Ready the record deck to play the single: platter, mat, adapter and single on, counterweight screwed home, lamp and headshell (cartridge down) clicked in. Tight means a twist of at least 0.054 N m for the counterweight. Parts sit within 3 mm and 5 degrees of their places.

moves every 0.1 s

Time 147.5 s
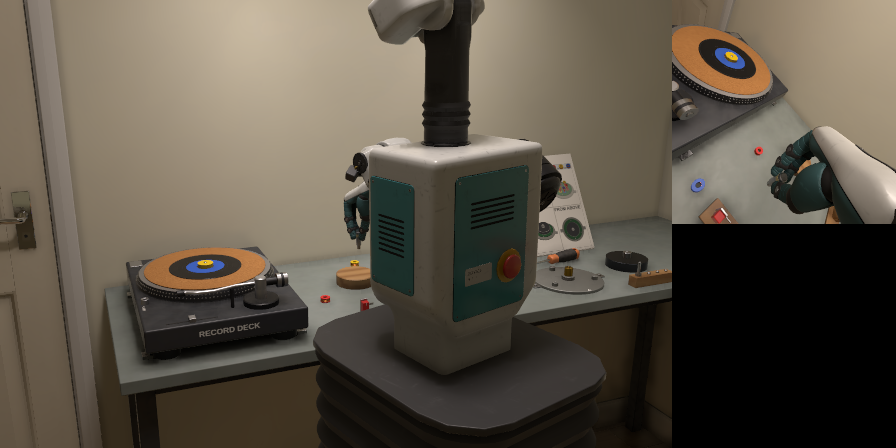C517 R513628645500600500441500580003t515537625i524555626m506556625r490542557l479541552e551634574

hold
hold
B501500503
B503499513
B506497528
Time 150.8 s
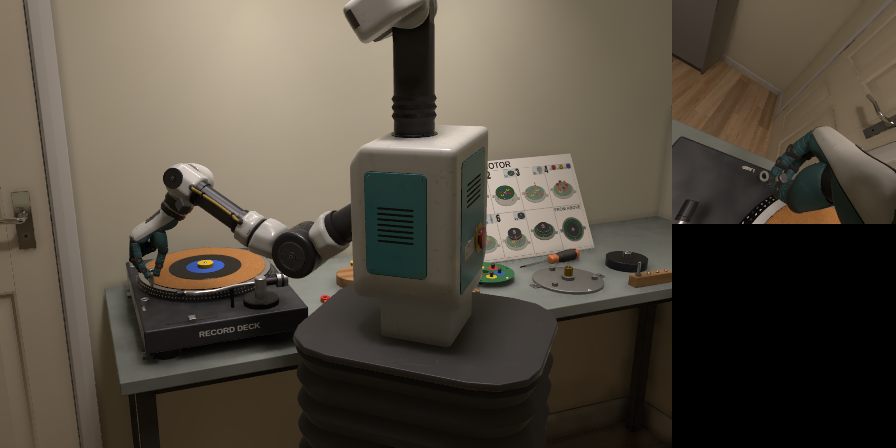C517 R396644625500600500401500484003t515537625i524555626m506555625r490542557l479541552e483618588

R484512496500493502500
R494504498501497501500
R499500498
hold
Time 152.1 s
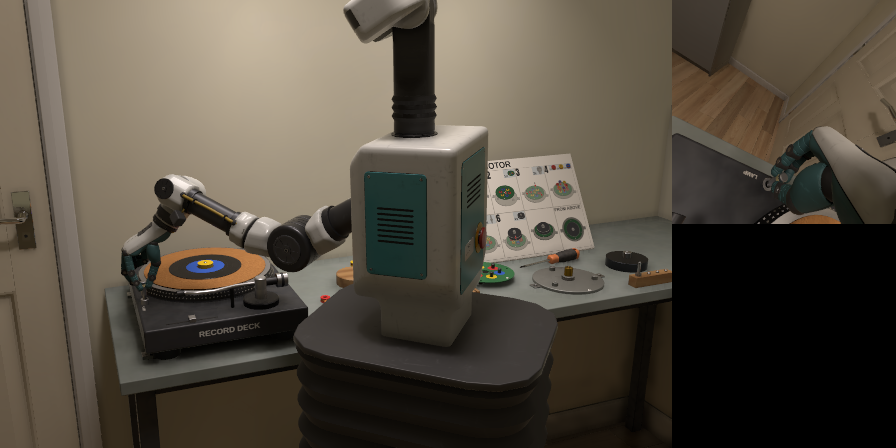C517 R393650624500600500402500480003t515537624i524554626m506556625r490542557l479541552e481615588

R501504499t501506498i499495498
R501503499i499496498r500500501l500500501
R501501499
R501501499
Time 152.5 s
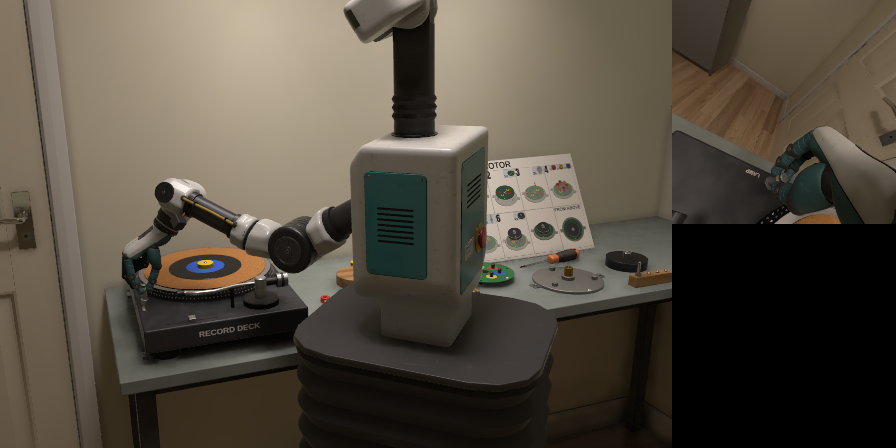C517 R393652624499600500402499480003t515537624i524554626m506556625r490542558l478541553e482615588

Rt501506499r500500501l500500501
hold
Rt501507498
Rt502508498i499495499l501500500
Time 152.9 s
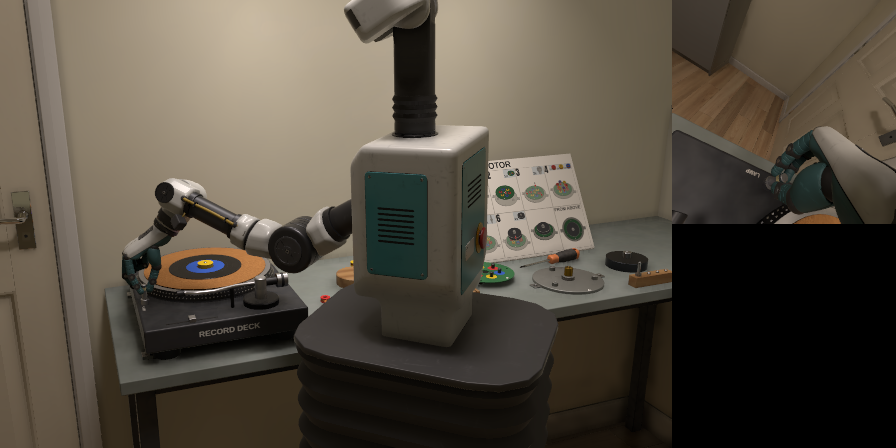C517 R393652624499600500402499480003t515537625i524554625m506556625r490542559l478541554e482615588

Rt501506498i499496499r500500499
Rt500502500i500499500m500499500l500500499
Rt500499500i500501500m500501500r499500500l499500500
Rt500497500i500503500m500503500r500500501
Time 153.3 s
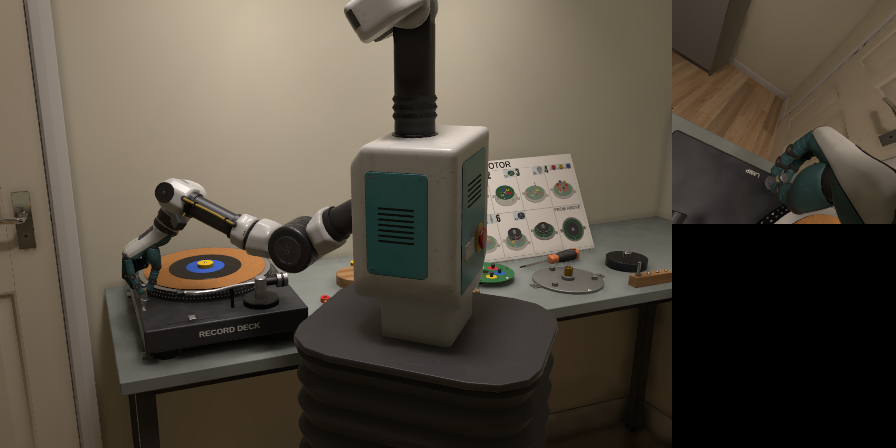C517 R393652624499600500402499480004t515536625i524555626m506556625r490542558l478541553e482615588

Rt500495500i500505500m500506500r500500501
Rt500487500i500516500m500514500r501499503l501499502
Rt500490500i499513499m500510500r500499505l501499503
Rt500494499i499508499
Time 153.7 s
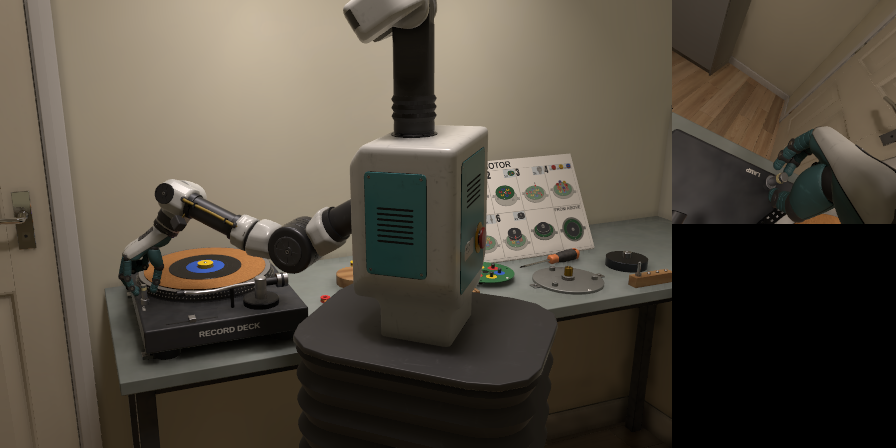C517 R393652624500600500402500480026t515526625i524567626m506567625r490541562l478540555e482616588

Rr500500504
R500498498t500501500i500499500r500500502l500500502
hold
R500496498r500500501
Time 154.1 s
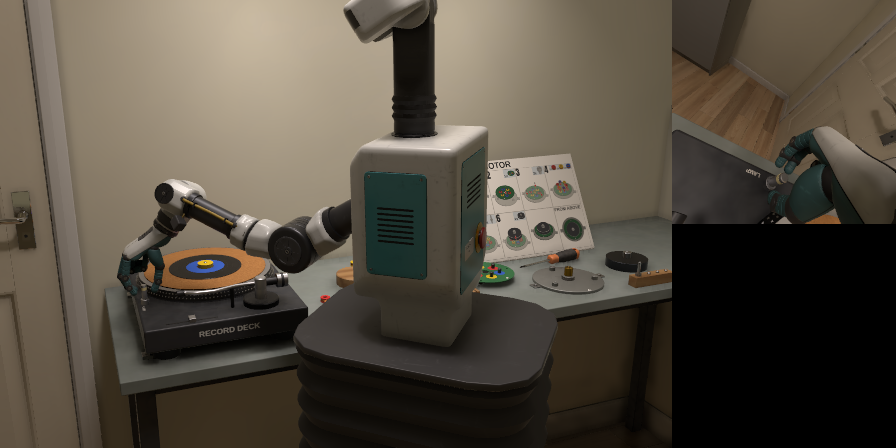C517 R393652624500600500402500480028t515525624i524568625m506568625r490541565l478540558e482615588

R501493499l501500501
R502490499l501500501
R503488500
R505487502
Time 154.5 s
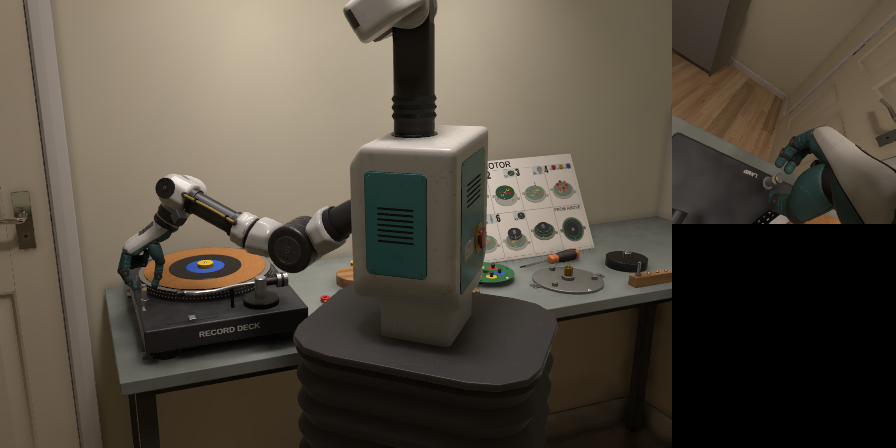C517 R394648624499600500402499480028t515525625i524568625m506568625r490541566l479540559e482615588

R508487504
R509491505
R509495505
R506497503
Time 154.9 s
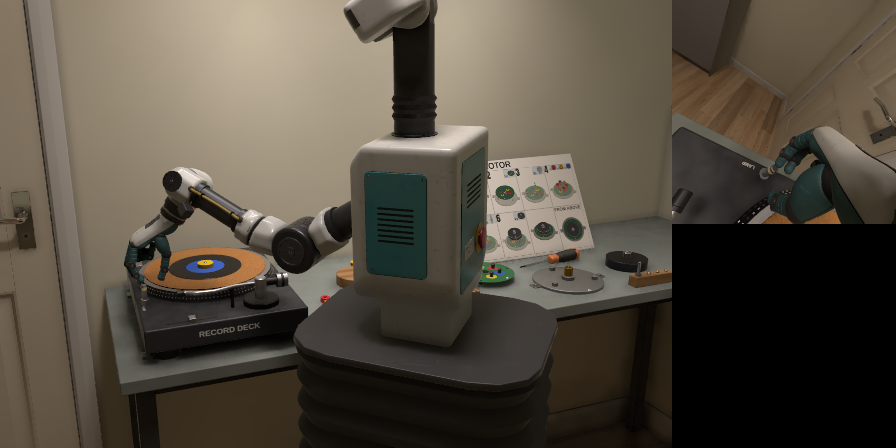C517 R397646627499600500402499480028t515525625i524568625m506568625r490541566l479540559e483616590

R503498501
R502498500
hold
hold
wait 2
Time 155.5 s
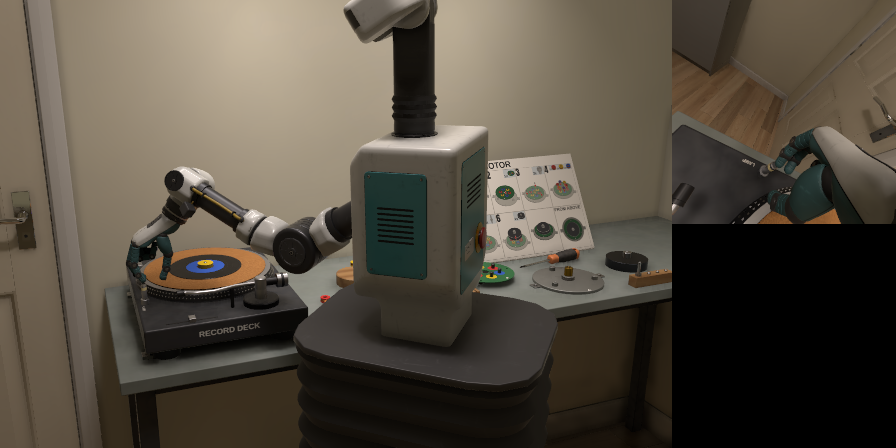C517 R398646627500600500402500480028t515525625i524568625m506568625r490541566l479540559e484617590

R500500499
R500502499
R501504498
R501506498
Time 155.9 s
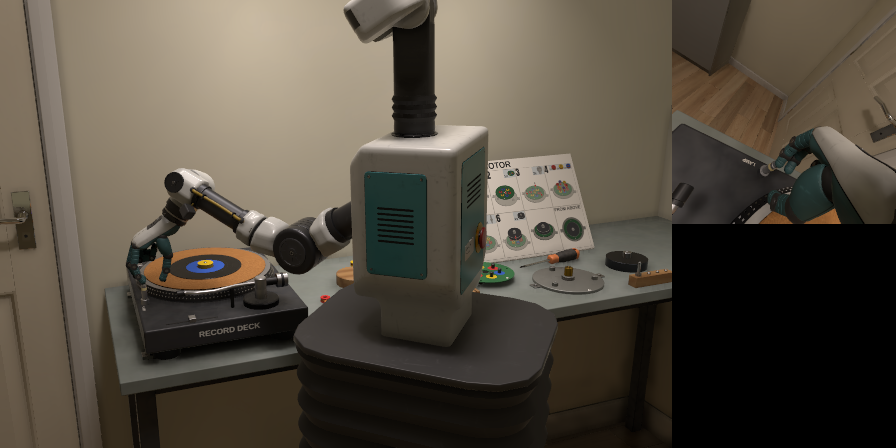C517 R398647627499600500402499480027t515525625i524568625m506568625r490541566l479540559e484617590

R501509498
R502513499
R502516499i500502501
R503517499
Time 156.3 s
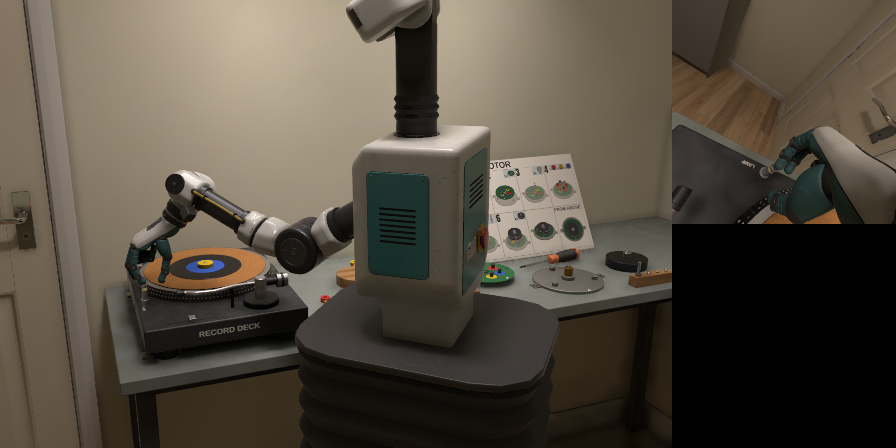C517 R397648627497600500402497480026t515525625i523564623m506568625r490541566l479540559e484617590

R504517499i501505503
R504517500i501507503
hold
R504516499i501509503
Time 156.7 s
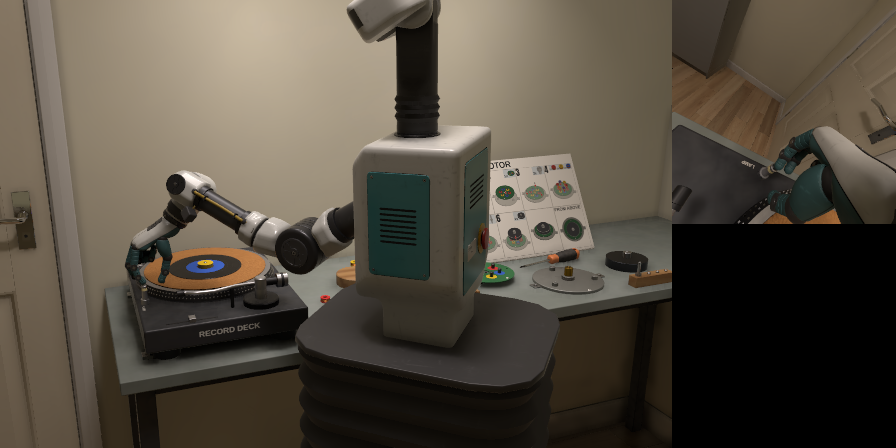C517 R397647627496600500402496480026t515525625i523565624m506568625r490541566l479540559e484617591

R504514499i501509503
R503510499i501509503
R503505499i501509503
R502501499
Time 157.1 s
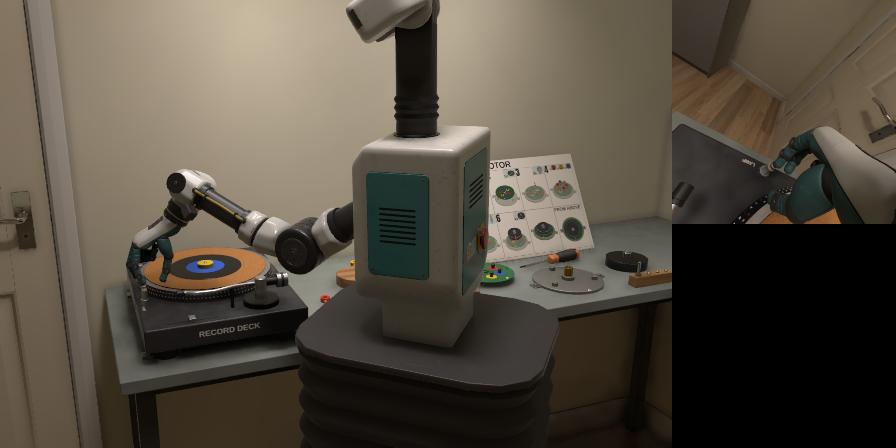C517 R398647628498600499402498480028t515525625i524568626m506568625r490541566l479540559e484617591

R501497498
R500496498i501507501
R500495498
R501495498i499496499
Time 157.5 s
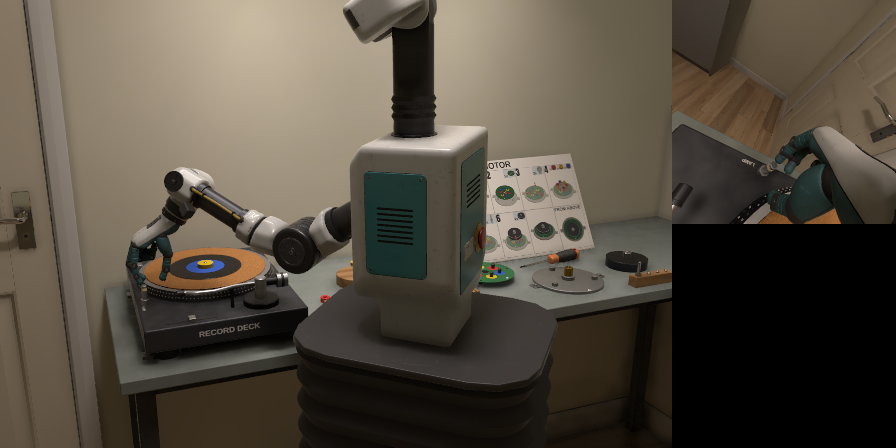C517 R398646627500600500402499480031t515525625i525575627m506568625r490541566l479540559e484617591

Ri499494498
Ri499494498
hold
R501498499
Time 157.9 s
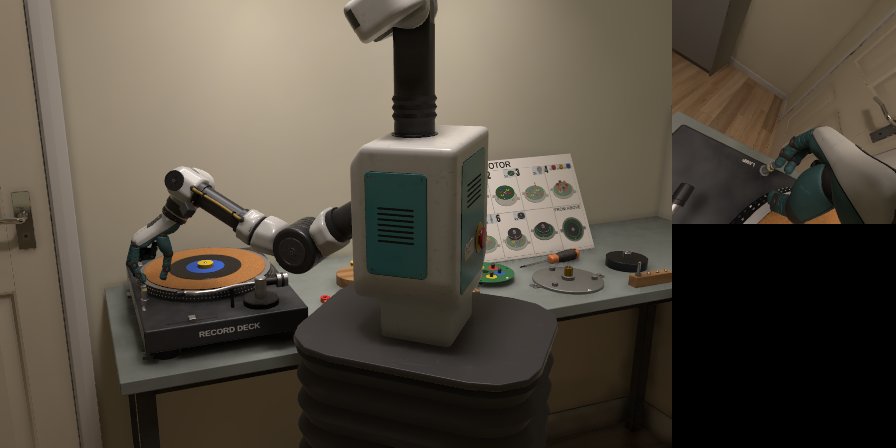C517 R398646627500600500402500480028t515525625i524568625m506568625r490541566l479540559e484617590

R505496499499500499500
R511494500498499499500
R522492503496499499500
R533489505493499498500
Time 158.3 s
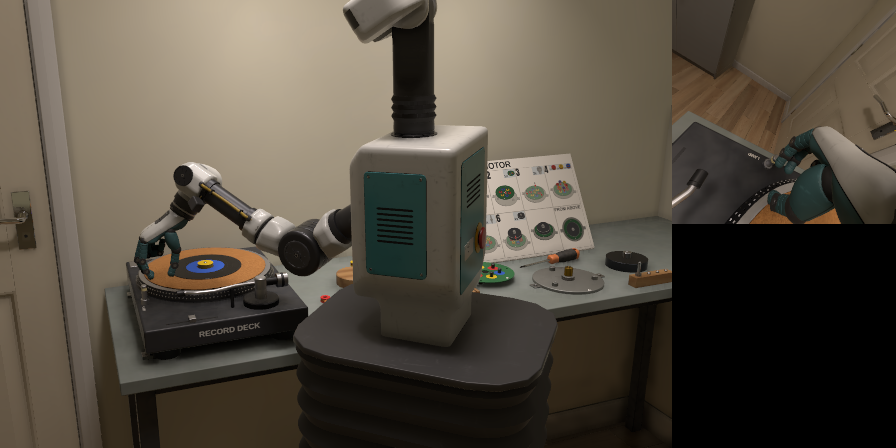C517 R404644628501600496402500479028t515525625i524568625m506568625r490541566l479540559e486619592

R543486506491499497500
R550484507489498497500
R555484508488498497500
R557485508487498496500
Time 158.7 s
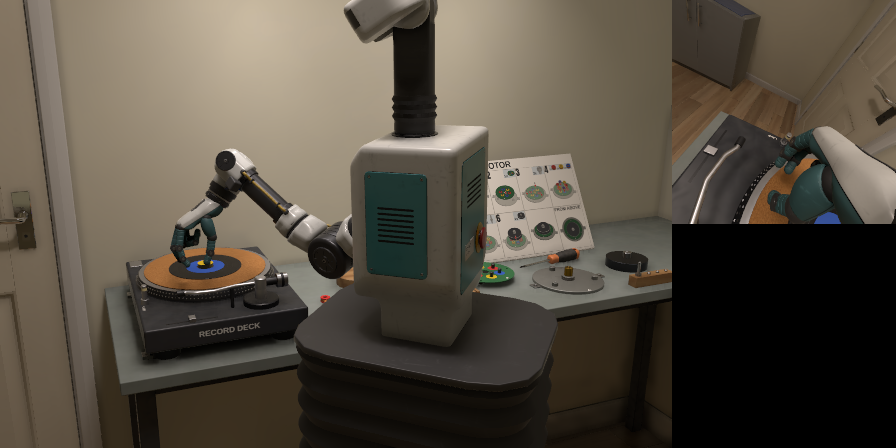C517 R425638631505598481403500476028t515525625i524568625m506568625r490541566l479540559e501624604

R557486508487498496500
R557487509487498496500
R557489508487498496500
R557491508487498496500
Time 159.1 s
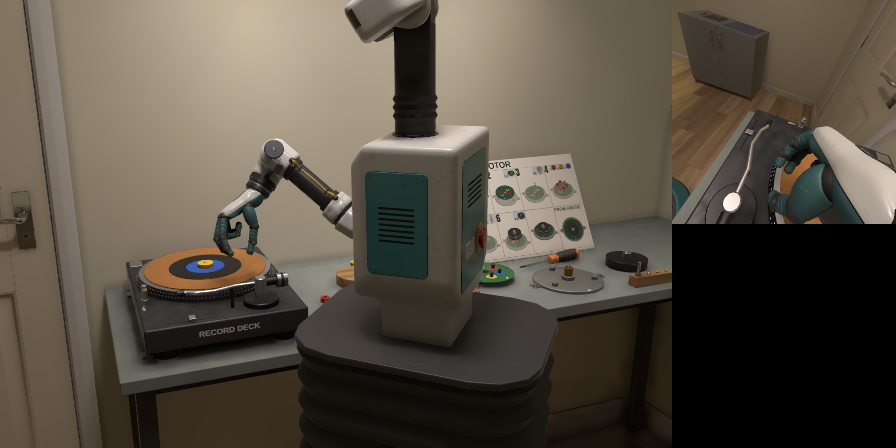C517 R449633634511593464404501473028t515525625i524568625m506568625r490541566l479540559e525623619

R558494508487498496500
R557496508487498496500
R557499508487498496500
R556502508487499497500
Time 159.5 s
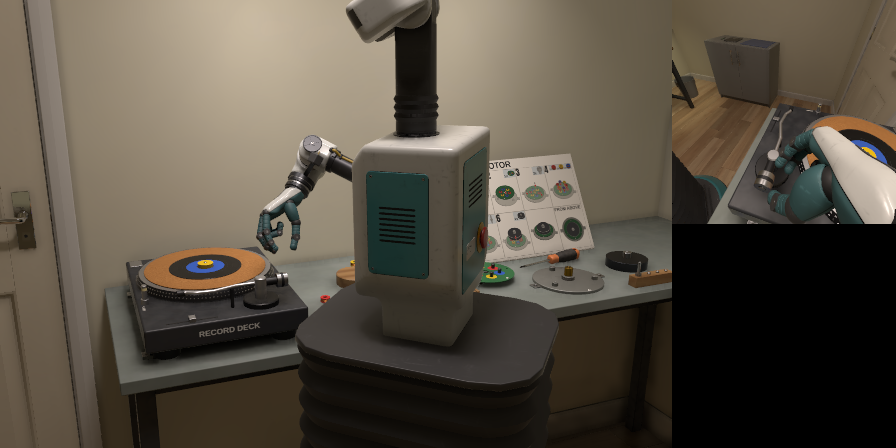C517 R473633637517584449405501470028t515525625i524568625m506568625r490541566l479540559e552610631

R555509508487499497500
R553515508488499497500
R549523508489498497500
R544530507491498497500
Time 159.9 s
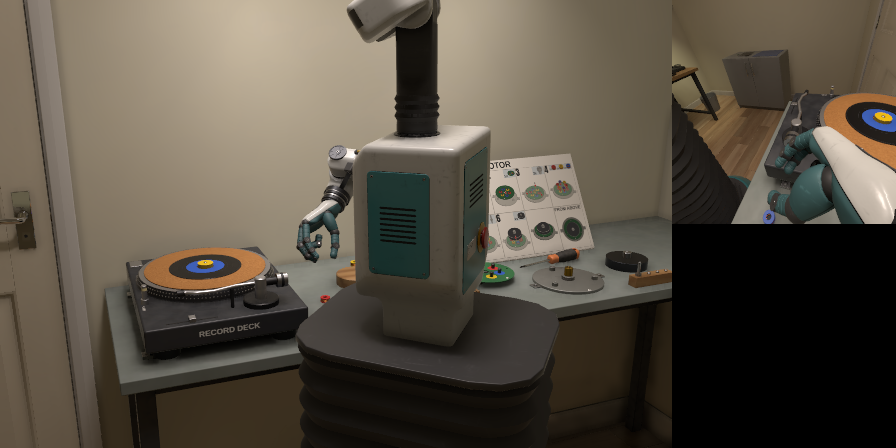C517 R495641640521574436405500468028t515525625i524568625m506568625r490541566l479540559e569593634

R539538505492499497500
R536541505492499497500
R529537503494499498500
R523531502495499498500
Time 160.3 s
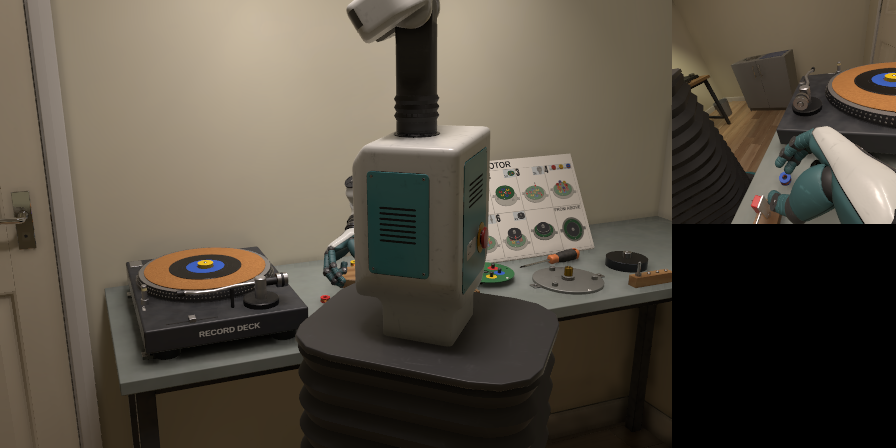C517 R509657642524566429406499467028t515525625i524568625m506568625r490541566l479540559e571600631

R516521501497499498500
R509513499498499499500
R504505499
hold
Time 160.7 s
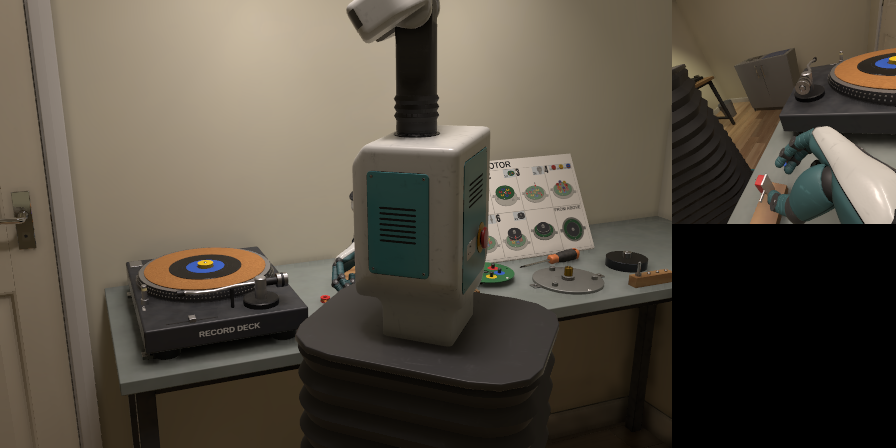C517 R513662642525563427406499466028t515525625i524568625m506568625r490541566l479540559e569606629

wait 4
R499498499
hold
hold
hold
R500501498
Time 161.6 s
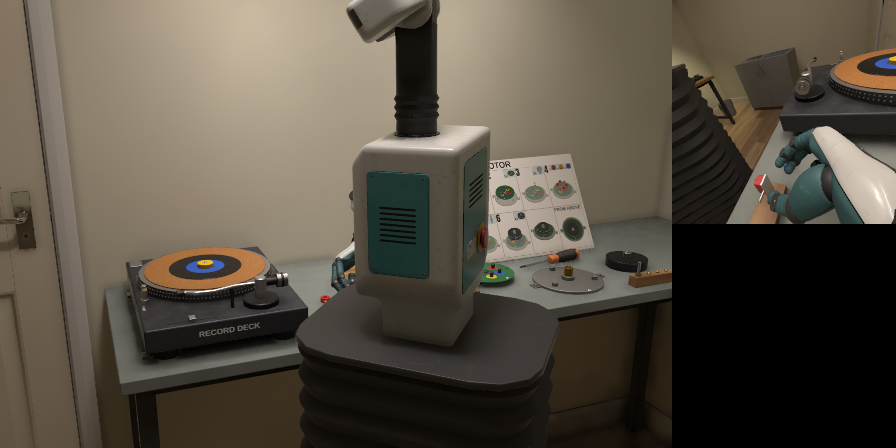C517 R513662643526564427406499466028t515525625i524568625m506568625r490541566l479540559e568606629

R500504497
R501509495
R502514494
R503515492
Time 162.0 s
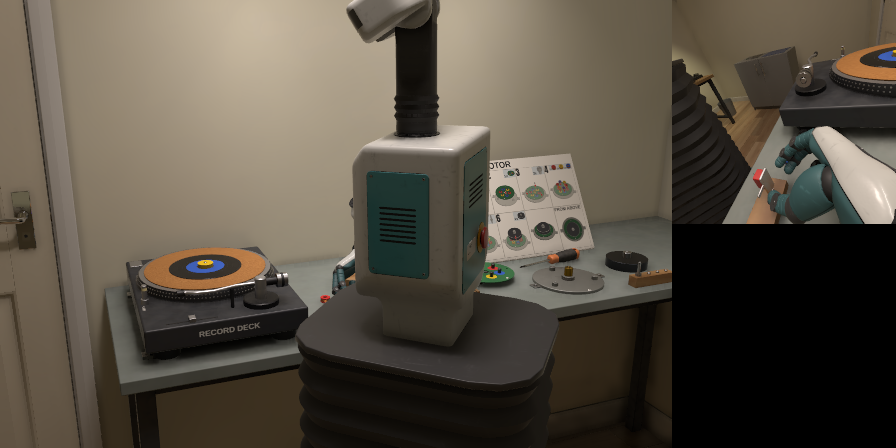C517 R513667641525564427406499466028t515525625i524568625m506568625r490541566l479540559e568609628

R503513490501500499500
R504509488
R504504488
R503500490
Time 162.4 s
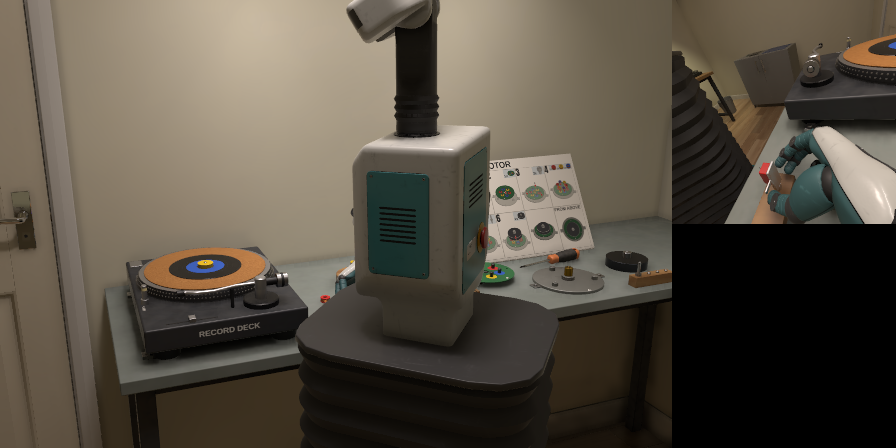C517 R515671637526564428406500466028t515525625i524568625m506568625r490541566l479540559e570610627

R502498493
R501498496
hold
hold
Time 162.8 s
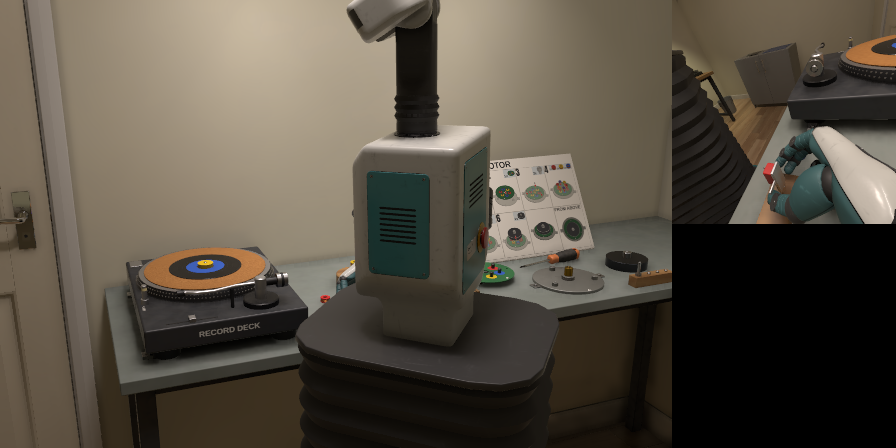C517 R515671636526564428406500466028t515525625i524568625m506568625r490541566l479540559e572608627

Rt500505500i500495500m500495500
hold
Rt500505500i500495500m500495500
Rt500505500i500495500m500495500
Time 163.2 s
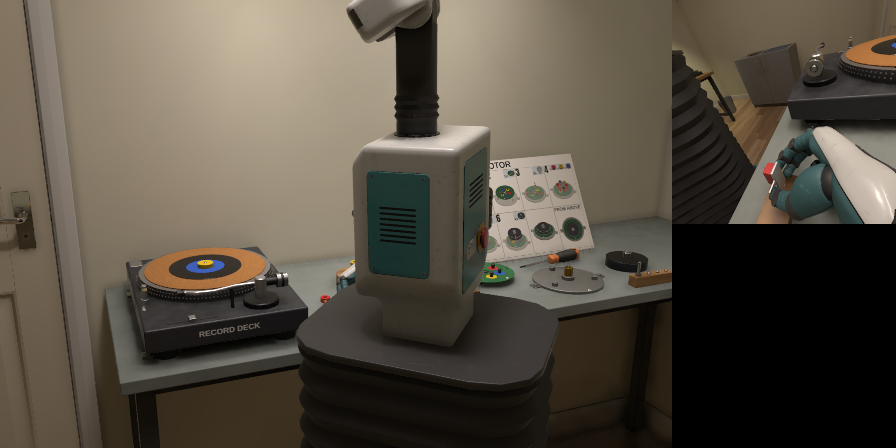C517 R515671636526564428406500466018t515530625i524563625m506563625r490541566l479540559e572608627

Rt500505500i500495500m500495500
Rt500505500i500495500m500495500
Rt500503499i500499499m500499499
Rt500507498i499498499m500498499r500500498l500500499
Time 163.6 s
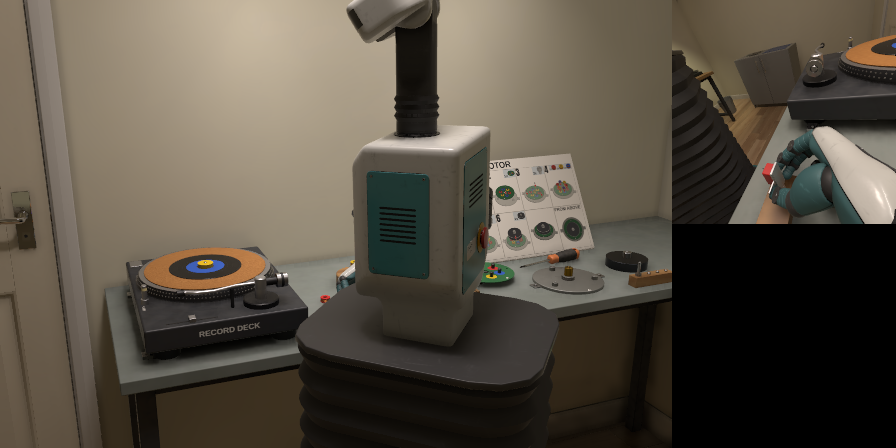C517 R515671636526564428406500466014t515531625i524561626m506561626r490541566l479540559e572608627

Rt501509497i499497499m500497498r500500497l500500497
Rt501509497i499496499m500496498
Rt501508498i500495499m500495498r500500497
Rr500500497l501501498
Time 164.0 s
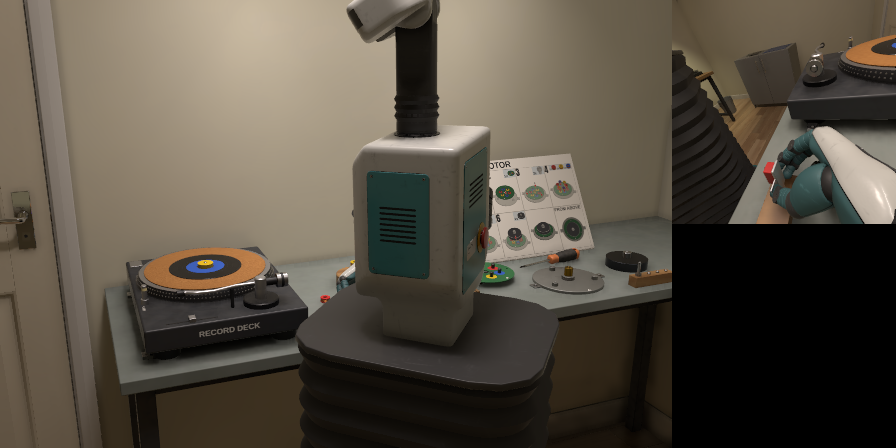C517 R515671636526564428406500466013t515533624i524561626m506561625r490541562l479540556e572608627

Rl501501498
Rr500500497l500501498
hold
Rm500496499r500501497l500500498
R500496499
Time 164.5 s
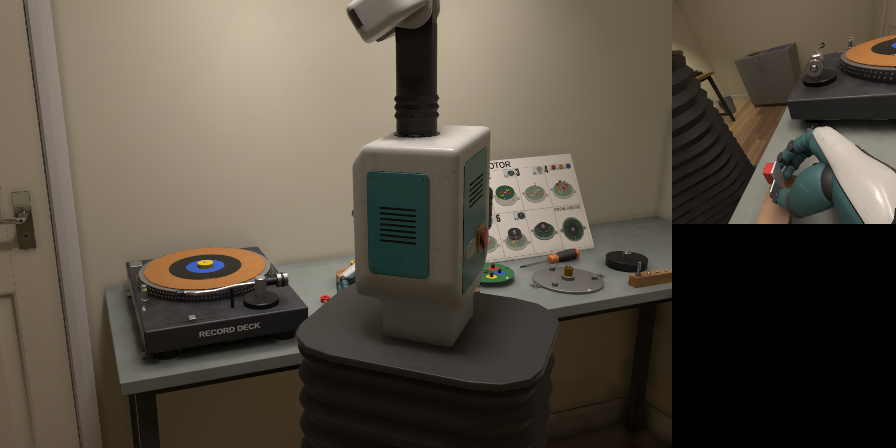C517 R515671636526564428406500466013t515532625i524560626m506561625r490541559l479541553e572608627

R500493499
R500490499
R499485500
R498481503502499499500
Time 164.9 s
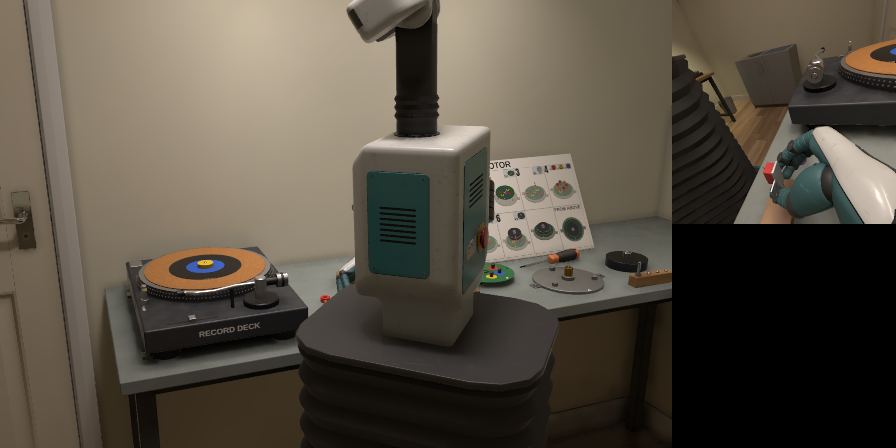C517 R515667636526564428406500466013t515533625i524560626m506561626r490541558l479541552e573605628

R496479508505500498500
R493478516508500496500
R489479524512501495500
R486481531515502494500
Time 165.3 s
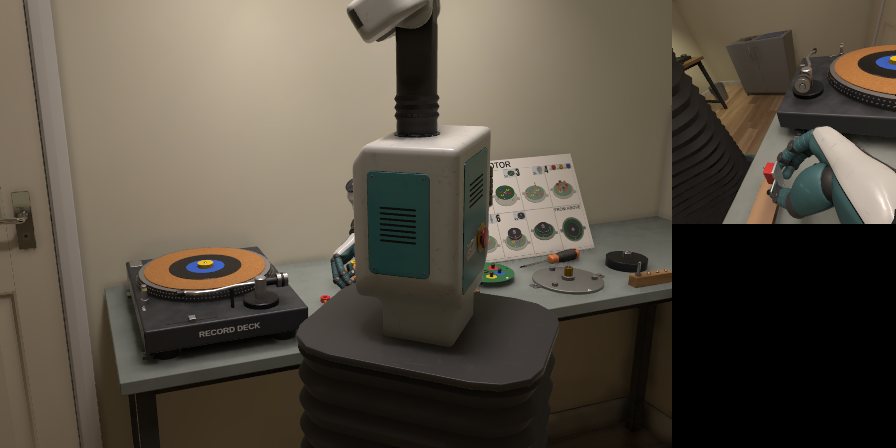C517 R512659645530572437406511467013t515533625i524560626m506561626r490541558l479541552e573598632

R486482535517503493500
R486481537517504493500
R486478537517506493500
R487475537517508493500
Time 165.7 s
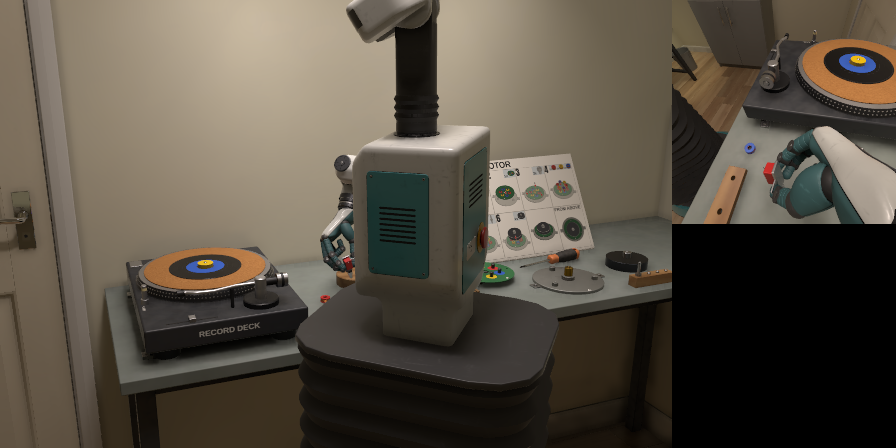C517 R506651662534582454406527479013t515533625i524560626m506560626r490541558l479541552e567598634

R489472536517509494500
R490470535517510495500
R491468533516511496500
R492466532516512496500
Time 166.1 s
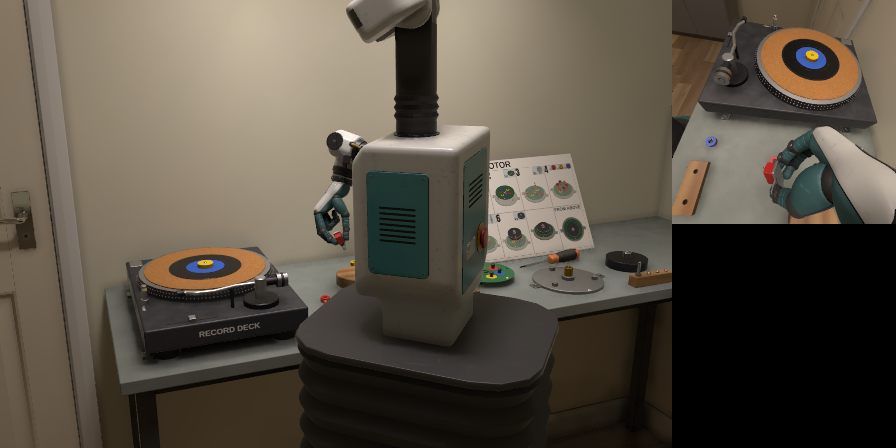C517 R502639678534589469407536501013t515533625i524560626m506560626r490541558l479541552e562597635

R494465530515513497500
R496464528514513497500
R498462527514514498500
R499461525513515499500t502508498r499501499l500501500
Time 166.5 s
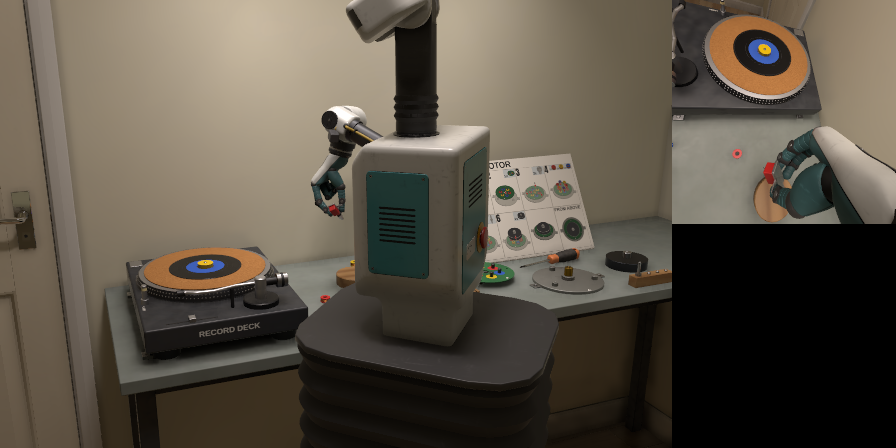C517 R500624691532593480411537528013t515533625i524561626m506560626r490541558l479541552e556595637

R501464521512514500500
R501468517510512500500
R501475512508509500500
R501484507505506500500
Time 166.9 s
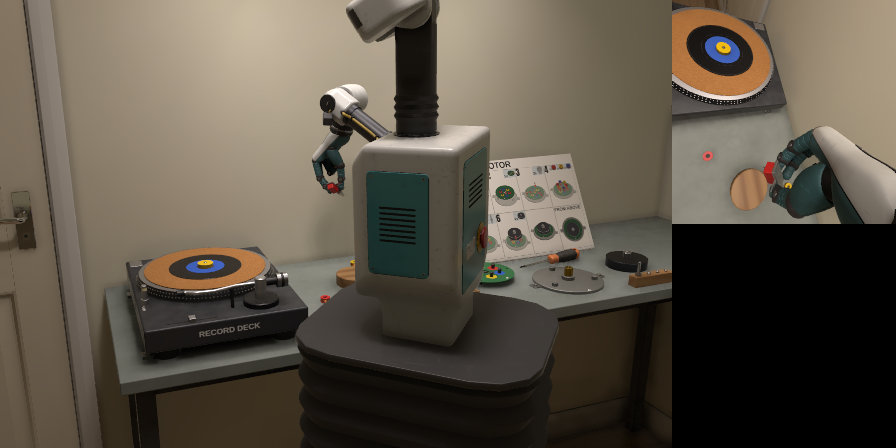C517 R500613698529595487417532546012t516533625i524561626m506560625r490542557l478542552e552593638

R502490503
R501495500501501500500
hold
Ri498495498
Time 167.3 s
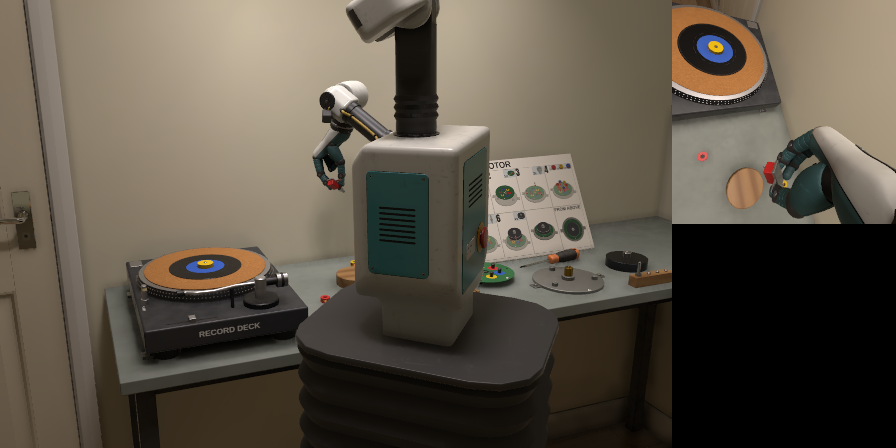C517 R500612699529595488418531548012t516533625i524561626m506560625r490542557l478542552e551593638

hold
hold
Rt501507498m500498499
R501498497t501505499i500496499m500499500r500500501l500499501
